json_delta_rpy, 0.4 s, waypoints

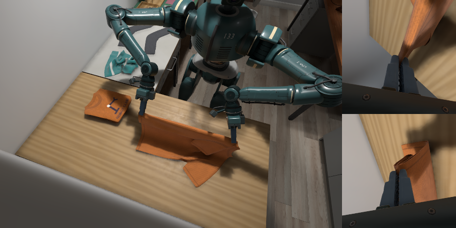R 526 -148 961, 65 15 -75, -73 -16 -66, 3. L 429 283 963, 52 47 -72, -74 -17 -65, 4. Base. Camera 816 183 1673, -43 -25 -87, -52 86 1

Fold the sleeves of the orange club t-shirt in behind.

{"right": {"position": {"x": -33.5, "y": -7.6, "z": -34.9}, "rotation": {"roll": -0.6, "pitch": 2.1, "yaw": -0.1}, "grip": 0.00}, "left": {"position": {"x": -33.8, "y": -7.7, "z": -34.3}, "rotation": {"roll": -0.2, "pitch": 2.0, "yaw": -0.1}}, "base": {"forward": -0.1, "left": 0.0, "turn_left": 0.0}}
